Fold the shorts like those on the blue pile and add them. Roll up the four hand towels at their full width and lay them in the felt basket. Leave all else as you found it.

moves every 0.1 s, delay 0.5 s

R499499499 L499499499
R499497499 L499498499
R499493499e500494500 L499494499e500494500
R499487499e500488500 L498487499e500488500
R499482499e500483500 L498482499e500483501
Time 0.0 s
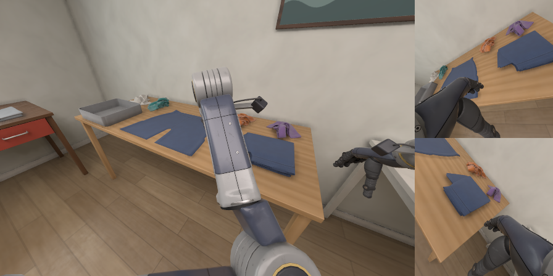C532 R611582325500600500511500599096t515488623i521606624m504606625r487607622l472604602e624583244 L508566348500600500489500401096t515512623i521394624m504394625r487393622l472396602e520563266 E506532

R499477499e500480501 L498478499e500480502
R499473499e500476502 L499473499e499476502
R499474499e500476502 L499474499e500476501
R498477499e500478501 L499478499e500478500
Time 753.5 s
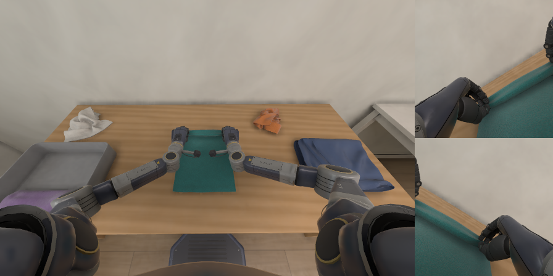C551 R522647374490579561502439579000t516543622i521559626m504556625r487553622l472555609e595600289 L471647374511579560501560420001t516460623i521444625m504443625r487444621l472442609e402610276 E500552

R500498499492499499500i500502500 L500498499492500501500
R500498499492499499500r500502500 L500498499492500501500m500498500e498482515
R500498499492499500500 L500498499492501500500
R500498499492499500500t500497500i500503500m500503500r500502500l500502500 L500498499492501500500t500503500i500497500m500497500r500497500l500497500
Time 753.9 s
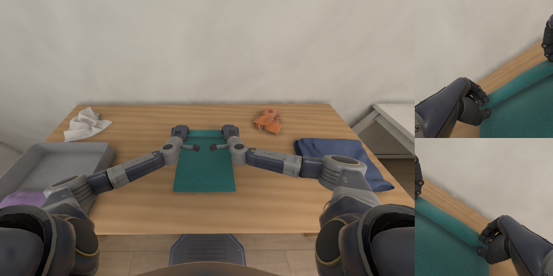C551 R522648374490587547500452588012t515533625i521560625m504560625r487560622l472562609e596594293 L471647373510587548499548412011t515466625i521440626m504440626r487440621l472438609e400604282 E500552

R500497499490499499500 L500497499490501501500
R500496499489499499500t500497500i500503500m500503500r500503500l500503500e496476514 L500496499489501501500i500497500m500497500r500497500
R500493501488499499500 L500493501488501501500
R500490504488499499500t500498500i500502500m500502500r500503500l500503500 L500490504488501501500t500502500i500498500m500498500r500498500l501498500
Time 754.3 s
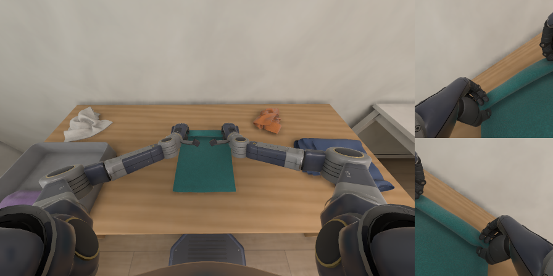C551 R522647373490592538499462592014t515532625i521561625m504562625r487562622l472564609e596588296 L471647373510592538498538408015t515468625i521439626m504439625r487438621l472436609e399597288 E500552

R500489507490499500500r500502500 L500489507490501500500e506474517
R500490509491500500500t500497500i500503500m500503500r500503500l500503500 L500490509491501500500t500503500i500497500m500497500r500497500l500497500
R501491510492500500500 L500491510492501501500
R500492509494499500500 L501492509494500500500
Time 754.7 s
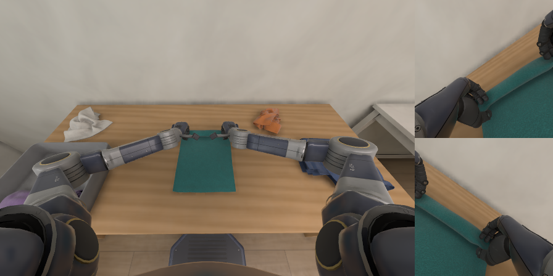C551 R522647372490597522497477597020t515529625i521564625m504564625r487565622l472566609e596580300 L471647372510597522496523403020t515471625i521436626m504436625r487435621l472433610e399589294 E500552

R500495505 L501495505497500500500
R500497501499500500500 L500497500499500500500
L500499498
R500499498
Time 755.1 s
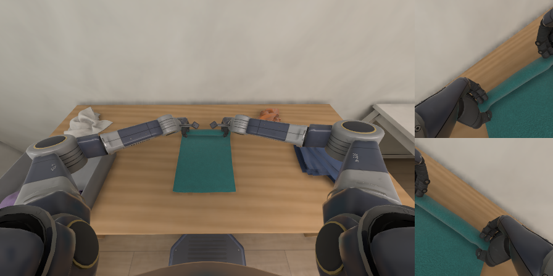C551 R522643375491599506496494600024t515528625i521566625m504567625r487567622l472569609e593571305 L471643375509599506495506400024t515473625i521433626m504434625r487433621l473431609e401579300 E500552

Re498496502
hold
L500500499
L500500499
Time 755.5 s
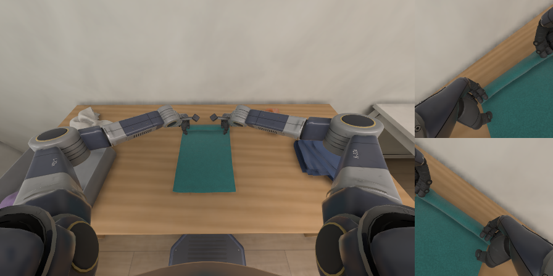C551 R522641377491600500495500600027t515526625i521568625m504568625r487569622l472571609e591568307 L471641377509600500494500400027t514474625i521432626m504432625r487432621l472430609e403576303 E500552

hold
hold
hold
hold
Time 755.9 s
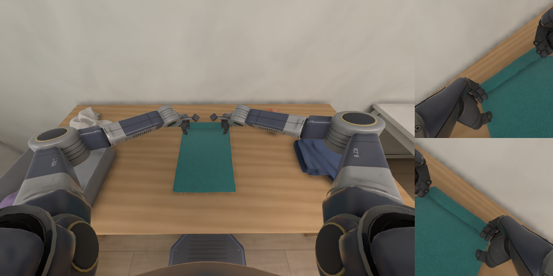C551 R522641377491600500495499600027t515526625i521568625m504568625r487569622l472571609e591567307 L471641377509600500495500400027t514474625i521432626m504432625r487432621l472430609e403576303 E500552

R500502515 L500502515
R500505530 L500505532e520499514
R499507536 L501507538e526499517
R499507535 L501506538e528503515
R499506534 L501506537e531505514
R500506531500500500500t500502500r500498500l500498500 L500506533500500500500t501499500i500502500m500502500r500501500l500501500e533506513
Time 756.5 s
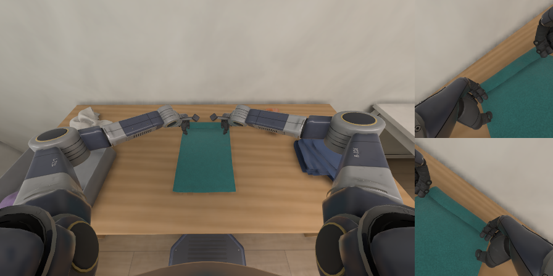C551 R522641377491600500495500600027t515526625i521568625m504568625r487569622l472571609e591567307 L471641377509600500495500400027t514474625i521432626m504432625r487432621l472430609e403576303 E500552

R500509519499500500500t500501500i500498500m500498500 L500508520499500500500e527506510
R500512506498500500500t500502500i499500500m500499500r500498500 L501512507498500500500t500498500i500501500m501500500r500502500l500502500
R500513500496500499500t501506499i500498500m500499500 L500513500496501500500i500501500m500501500
R500512498495500499500t500501500m500499500 L500512498495501500500
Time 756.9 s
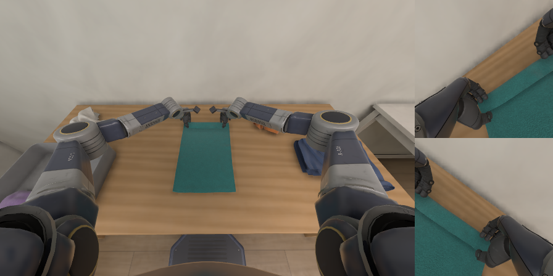C551 R522645394491600499495500600027t515526625i521568625m504568625r487569622l472571609e582570311 L471645395509600499494500400028t514474625i521432626m504432625r487432621l472430609e413576309 E500552

R500507499496500500500 L500508498496500501500
Rm500499500
R500501498t500498500 L500502499500500500500
Rt500498500
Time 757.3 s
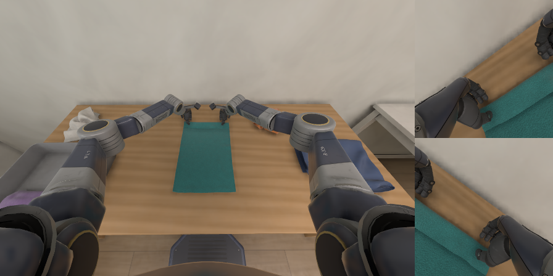C551 R522649401491600496495504600025t515527625i521567625m504567625r487567622l472569609e572574314 L472649402509600496494496400025t515473625i521433626m504433625r487433621l472431610e424578313 E500552

Rt500497500
Rt500498500r500497500l500496500 Li500501500r500503500l500503500
Rt500504499i500498499m500499499r500494500l500494500 L500502497t501495499i500504499m500501500r500506500l500506500
R500500497t500501501i500497500m500497500r500496500l501497500 Lt500497500i500504500m500503500r500503500l500504500
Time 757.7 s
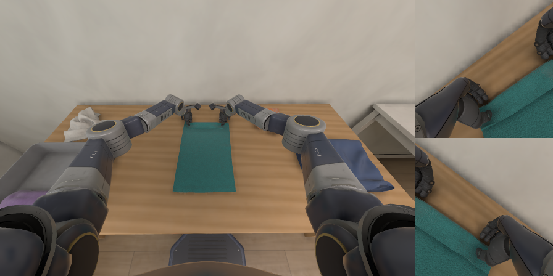C551 R522652401491599491495508600022t515529624i521566625m504566625r487567622l472569609e568576315 L472652403508599491494491401022t515471624i521434626m504434625r487434621l472432610e428580314 E500552

R500500497499499500500t500503501i500496500m500496500l501498500 L500502497499500500500t501497500i500502500m500501500r500504500l501504500
R500500498m500496501r500498500l500498500 L500501497t501492498i500503499m500502499r500503500
R499501497499500500500t500503500i500496500m500496500l500497500 L500501497499500500500t500498500i500501500m500502500l500502500
R500501497498500500500t500504499i500498500m500499500r500495500l500495500 L500501497499500500500t501496499i500503499r500503500l500503500
R500500497498500500500t500503500i500497500m500496500r500497500l500497500 L500501498498500500500t501491498i500505499m500503500
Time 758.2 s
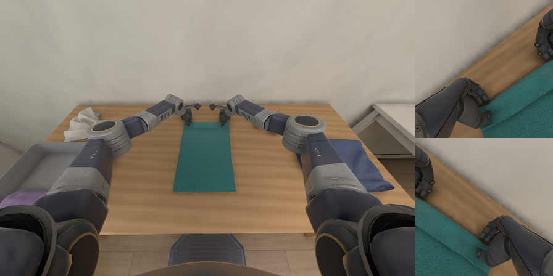C551 R522652401491599491495508600021t515529624i521566625m504566625r487564622l472566609e568576315 L472652403509599491493492401022t515471624i521435625m504434625r487436621l472434610e428580314 E500552

R500500498498500499500t500503499m500499499r500495500l500496500 L500501498498500501500t501485495i499509497m500504498r500502500
Rt501509498i500495499m500497499l500497500 Ll500501500
R500500498500500500500t502516495i499492497m500495498r500496500l500497500 L500501498500500500500m500503499r500502500l500502500
R500500498t502516494i499492497
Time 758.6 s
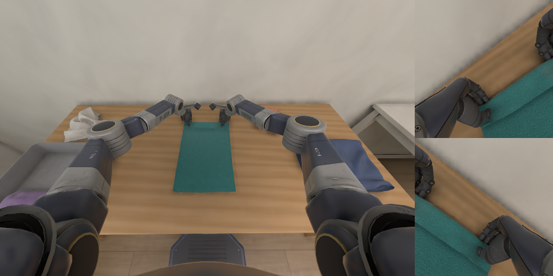C551 R522652401491599490494510599015t515532625i521562625m504562626r487561622l472563609e568576315 L472652402509599490493490401015t515468624i521439625m504436625r487440621l473438610e428580314 E500552

Rl500498500
Ri500492498m500497499 Lt501491497i500506498
Rt501511496 Lm500503499
Li500507498r500501500
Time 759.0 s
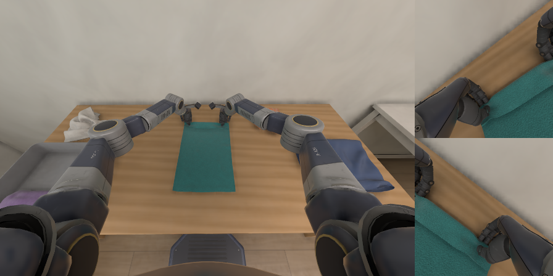C551 R522652400492599487494513599008t515536624i521559625m504559625r487556622l472558609e567576315 L472652401508599487493487401004t515460622i520443624m504440624r487443621l472441610e429580314 E500552

Rt501511496m501497499r500499500
Rt501512496m501496499l500499500 Lt501491497l500501500
Lt501490497
Ri499491497
Rr500499500l500499500 Lr500501500
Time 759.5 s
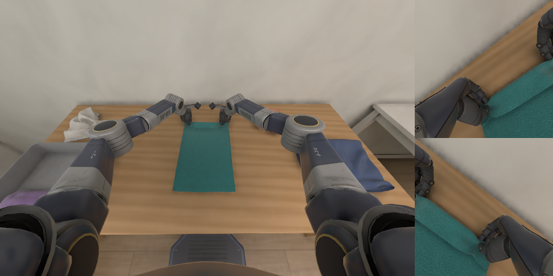C551 R522652400492599487494513599001t516541622i521557625m504556624r487554622l472555609e567576315 L472652401508599487493487401003t515460622i520443624m504441624r487444621l472443610e429580314 E500552

R500496498502500500500t501512495 L499496497502500500500i500508498m500503499
R500489496506501500500m500496498 L499489495506499500500t501490496l500501500
R501486494510501500500 L499486494510499500500t501490496
R501488493511501501500 L499488493511499499500t501489496i500508497m500503500r500501500e478495494
R501491493511501501500e516492496 L500492492511499499500l500501500
R500494494511501501500 L500494493512499499500i499509497
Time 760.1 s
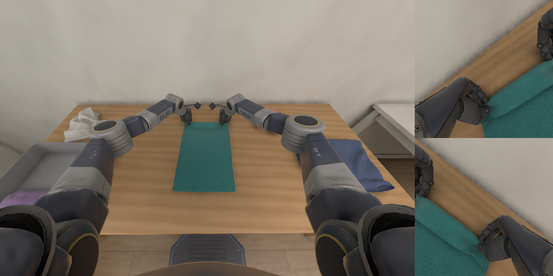C551 R522652400492599487494512599000t516542623i521558626m504556625r487552622l472554609e567576315 L472652401508599487493488401003t515459622i521443624m504441624r487445622l472443610e429580314 E500552

R500494494512501501500 L500494494512499499500r500501500l500501500
R500495494512501501500 L500495494511499499500
R500495494512501501500 L500495493511499500500m501503499
R500496493512501500500 L500496493512499500500t502489496r500501500l500501500
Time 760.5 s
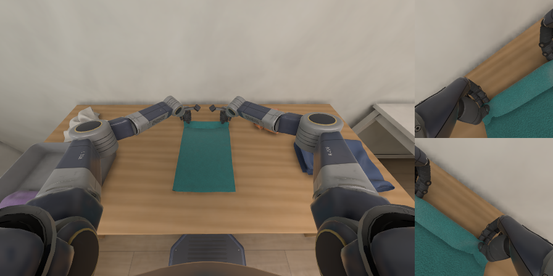C551 R522647398491600502496498600000t516542623i521558626m504556625r487552622l472553609e576573313 L471647400509600501495502400000t515459622i521443625m504443624r487446621l472444610e419578312 E500552

R500497493513501500500 L500497493513499499500i500510497
R500498493513501501500e508521489 L500498493514499499500e493524485
R500498493513501501500e507522488 L500497493514499499500
R500497493514501501500e504525487 L500497493513499499500
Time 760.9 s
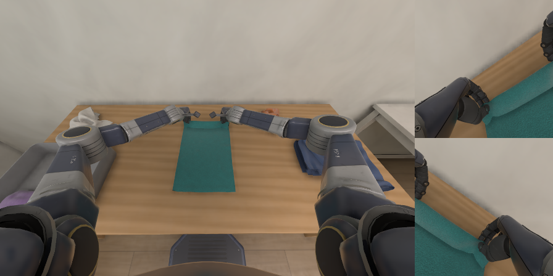C551 R522645397490598520497480598000t516542622i521558626m504556625r487552622l472553609e582573311 L472645398510598519496520402000t515458622i521443625m504443624r487447622l472445610e412579308 E500552

R500498494514501501500 L500498494513499500500t501488496r500501500
R500500494512501500500 L500500494513499500500
R501500494512501500500 L500501494512499499500
R501500495512501501500t501511496 L499500494512499499500i498511496m500504498l500501500
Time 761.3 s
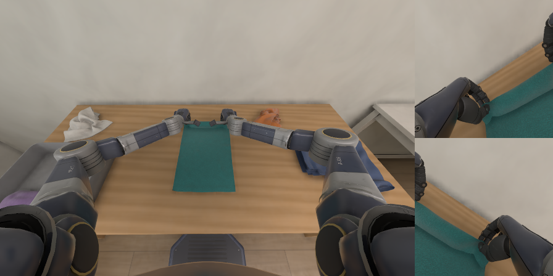C551 R522643395490592538499462592000t516542622i521558626m504556625r487552622l472553609e587580306 L472643396510592538498539408000t516458622i522443626m504444625r487448622l472446610e408588302 E500552

R500501495512501501500 L500500494512499500500
R500501494512501500500e495516492 L500501494512499500500e508519486
R500502491510501500500 L500502491510499500500
R500503486507501500500r500499500 L500503486507499500500i500512496
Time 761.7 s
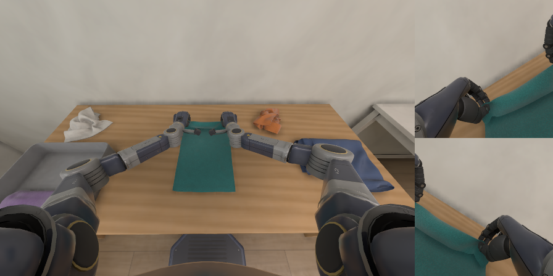C551 R522642393490583555501445583000t516543622i521558626m504556625r487552622l472553609e589591300 L472643394511583555500555417000t516458623i522443626m504443625r487449622l472446610e407600293 E500552

R500503485505500500500i500489496m500495498 L500503484505499500500
R500504487502500500500 L501503486
R500504489 L501503489t501488495m500505498r500501500
R500504490t501511496 L500504490
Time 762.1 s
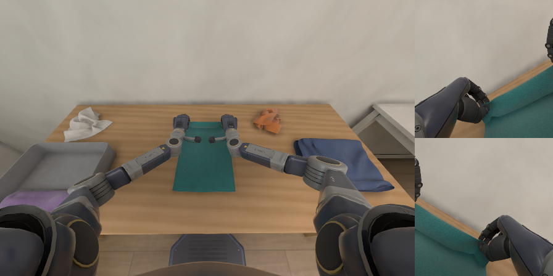C551 R522642391490572569503431572000t516543622i521558626m504556625r487552622l472553609e588599295 L471643392510572569502569427000t515457623i520442626m504443625r487449621l472447610e410610285 E500552

R500505489499500500500 L500506488499501500500
R500507486497500500500 L500508485497501500500
R500508486497500500500e503500496 L499507485496500500500
R500506488497499500500l500499500 L500505487497500500500
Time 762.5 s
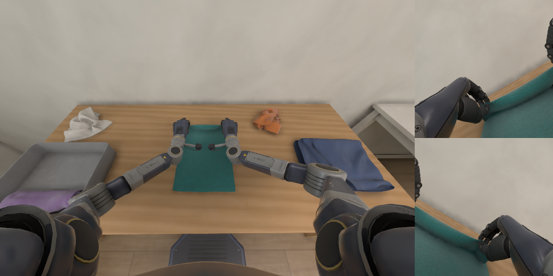C551 R522644386491568573503427568000t516543622i522558626m504556625r487551622l472553609e589604291 L472644387510568573503573432000t516458623i522443626m504443625r487449621l472447610e411615279 E500552

R500503492 L500504491498500500500
R500502496499500500500
hold
hold
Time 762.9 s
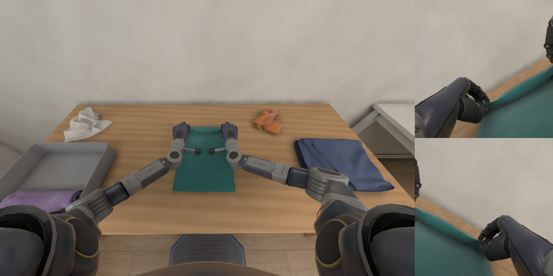C551 R522647381491570571503429570000t516543622i522558626m504556625r487551622l472553609e590605288 L471647381510570571502571429000t516458623i522443626m504444625r487450621l472447610e410616274 E500552

hold
hold
hold
hold
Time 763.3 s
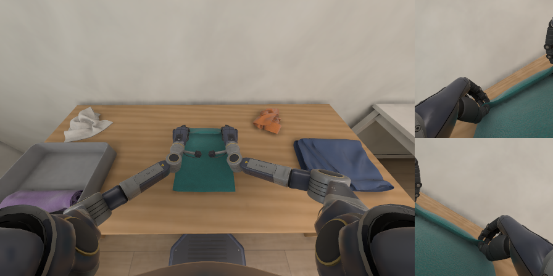C551 R522649378490572569503431572000t516543623i522558626m504556625r487551622l472553609e591606287 L472649378510572569502569428000t516458623i522443626m504444625r487450621l472447610e409617272 E500552

R500499499
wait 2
R501498500498500500500t500510496i499490496l501501500 L498497500498500500500t501489496i499511496r500499500
R502497501495500500500t500503499i499494498m500498499r500503500l500504500 L498496501495501500500t500496499i499506498m500502500r500496500l500497500
R502497501492499499500t499496501i499498499m500501500r500506500l500506500 L498497501492501500500t500504501i499501499m500499500r500493500l500495500
R501498500490499499500t499493502i499499500m500502501r500507500 L500498500490501501500t499506501i499499499r500493500e491486516
R501498500490499500500t499493502l500504500 L500499500490501501500t499506501m500498500l500495500
R500499500490499500500t499494501m500502500 L500499499490501501500t499505501
R500498500489499499500t500498501m500501500 L500498499489501500500t500501500
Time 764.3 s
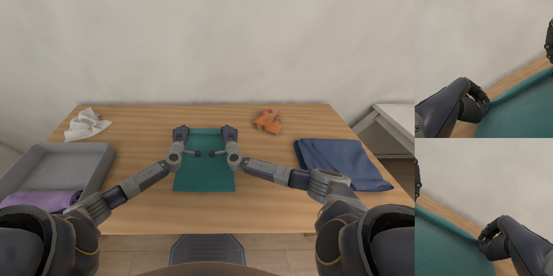C551 R522649378490572568503432573000t516543623i522558626m504556625r487551622l472553609e591605287 L471649379510573568502568427000t516458623i522443626m504444625r487450621l472447610e409617272 E500552

R499498499489499499500t500499500i500502500m500502500r500502500l500503500e502480515 L500498499489501500500t500501500i500498500m500498500r500498500l501497500
R500499499489499499500 L500499500489501501500
R500499500488499499500m500501500 L500499500488501501500i500499500
R500498500488499500500 L500499500488501501500e497473522
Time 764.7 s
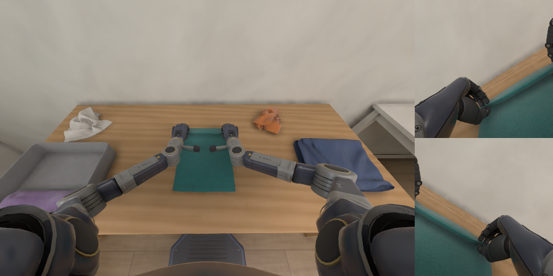C551 R523648379490581558501442582005t515537624i521558626m504557626r487557622l472559609e593601289 L471648379511581557500558418006t515463624i521443625m504443625r487442621l472442609e405611278 E500552

R500499500488499500500t500498500i500502500m500502500r500502500l500502500 L501499499488501501500t500503500i500498500m500498500r500498500l500498500
R500499499489499499500 L501499499489501500500
R500499499490499499500t500498500 L500499499490501500500t500502500
R501499499491499499500 L499499500491501501500
